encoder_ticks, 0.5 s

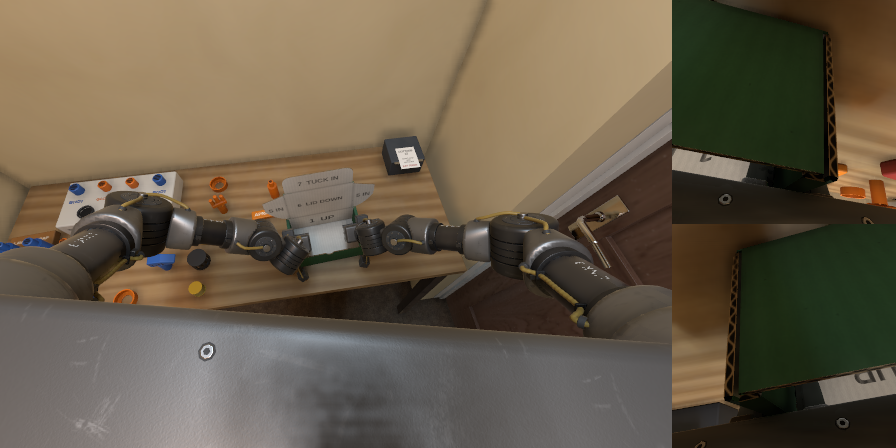R joints 46 12 -103 71 -9 -47 97, 537 -32 30, 57 17 -80, -28 96 0, 17. L joints 46 22 -107 86 -21 -70 138, 475 168 28, 57 16 -81, -28 96 0, 14. Torso joints 916. Base. Head 4 62. Camera 113 4 833, 47 3 -88, 7 -100 0
2575,2181,879,2856,1947,1508,3154,17,2577,2299,831,3027,1806,1257,3620,14,916,0,0,2048,2094,2754

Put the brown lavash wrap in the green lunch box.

2670,2247,1034,3035,1476,1573,3262,74,2560,2405,1128,3235,1323,1387,3648,60,916,0,0,2048,2093,2754
